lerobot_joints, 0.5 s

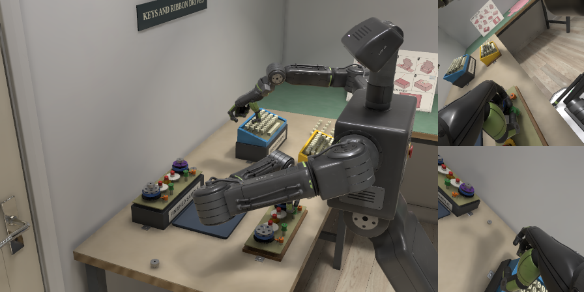R joints 83 73 -79 101 76 -59 20, 521 -368 999, 1 0 -100, 98 18 0, 32, tips 15 14 108, 15 79 109, 6 44 74, -10 40 66, -21 39 59. L joints 71 25 -98 131 57 -54 20, 230 -51 877, -3 1 -100, 2 100 1, 6, tips 17 -29 107, 19 -56 109, 6 -44 64, -10 -43 57, -22 -42 52. Torso joints 425. Base. Camera -98 1248 1687, 37 -83 -41, -91 -41 0
{"right_j1.pos": 82.9, "right_j2.pos": 73.2, "right_j3.pos": -79.2, "right_j4.pos": 101.2, "right_j5.pos": 76.4, "right_j6.pos": -58.9, "right_j7.pos": 20.2, "right_grip.pos": 34, "right_thumb_x.pos": 15.1, "right_thumb_y.pos": 14.3, "right_thumb_z.pos": 108.5, "right_index_x.pos": 15.5, "right_index_y.pos": 79.3, "right_index_z.pos": 109.3, "right_middle_x.pos": 6.0, "right_middle_y.pos": 43.7, "right_middle_z.pos": 74.2, "right_ring_x.pos": -9.5, "right_ring_y.pos": 40.4, "right_ring_z.pos": 65.9, "right_little_x.pos": -20.9, "right_little_y.pos": 39.4, "right_little_z.pos": 59.4, "left_j1.pos": 71.5, "left_j2.pos": 25.3, "left_j3.pos": -98.2, "left_j4.pos": 130.9, "left_j5.pos": 56.8, "left_j6.pos": -53.9, "left_j7.pos": 19.6, "left_grip.pos": 7, "left_thumb_x.pos": 17.4, "left_thumb_y.pos": -28.9, "left_thumb_z.pos": 107.4, "left_index_x.pos": 18.6, "left_index_y.pos": -55.8, "left_index_z.pos": 108.5, "left_middle_x.pos": 6.2, "left_middle_y.pos": -44.4, "left_middle_z.pos": 64.3, "left_ring_x.pos": -9.9, "left_ring_y.pos": -42.5, "left_ring_z.pos": 57.5, "left_little_x.pos": -22.0, "left_little_y.pos": -41.7, "left_little_z.pos": 52.3, "t1.pos": 424.5, "forward.pos": 0.0, "left.pos": 0.0, "turn_left.pos": 0.0}

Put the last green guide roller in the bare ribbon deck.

{"right_j1.pos": 80.1, "right_j2.pos": 61.6, "right_j3.pos": -79.8, "right_j4.pos": 90.2, "right_j5.pos": 74.7, "right_j6.pos": -55.5, "right_j7.pos": 17.4, "right_grip.pos": 22, "right_thumb_x.pos": 16.7, "right_thumb_y.pos": 21.6, "right_thumb_z.pos": 106.1, "right_index_x.pos": 16.8, "right_index_y.pos": 72.2, "right_index_z.pos": 107.1, "right_middle_x.pos": 6.0, "right_middle_y.pos": 43.8, "right_middle_z.pos": 73.6, "right_ring_x.pos": -9.5, "right_ring_y.pos": 40.4, "right_ring_z.pos": 65.2, "right_little_x.pos": -20.7, "right_little_y.pos": 39.5, "right_little_z.pos": 59.2, "left_j1.pos": 72.6, "left_j2.pos": 25.4, "left_j3.pos": -97.3, "left_j4.pos": 131.4, "left_j5.pos": 58.3, "left_j6.pos": -54.5, "left_j7.pos": 20.0, "left_grip.pos": 18, "left_thumb_x.pos": 17.3, "left_thumb_y.pos": -22.9, "left_thumb_z.pos": 107.5, "left_index_x.pos": 17.6, "left_index_y.pos": -66.9, "left_index_z.pos": 107.7, "left_middle_x.pos": 6.2, "left_middle_y.pos": -43.5, "left_middle_z.pos": 68.3, "left_ring_x.pos": -9.9, "left_ring_y.pos": -42.6, "left_ring_z.pos": 60.0, "left_little_x.pos": -21.5, "left_little_y.pos": -40.6, "left_little_z.pos": 54.3, "t1.pos": 424.4, "forward.pos": 0.0, "left.pos": -0.1, "turn_left.pos": 0.0}
